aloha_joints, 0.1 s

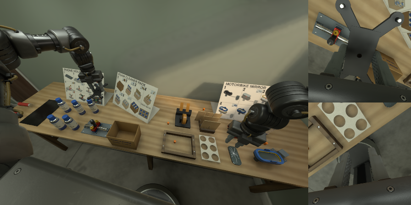R joints 111 43 -118 129 -71 3 12, 420 -288 242, 0 -1 -100, -34 -94 0, 31. L joints 120 50 -128 82 -78 21 -42, 542 488 314, 0 -1 -100, 34 -94 0, 44. Torso joints 827. Base. Camera 128 21 725, 68 17 -71, 24 -97 0
[2.096, 0.864, -2.240, 1.437, -1.363, 0.367, -0.727, 0.40, 1.930, 0.753, -2.053, 2.244, -1.235, 0.060, 0.214, 0.28, 0.827, 0.000, 0.000, 0.000]

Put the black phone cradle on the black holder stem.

[2.095, 0.859, -2.240, 1.436, -1.364, 0.368, -0.725, 0.31, 1.929, 0.756, -2.054, 2.241, -1.234, 0.059, 0.208, 0.28, 0.827, -0.008, 0.000, 0.070]
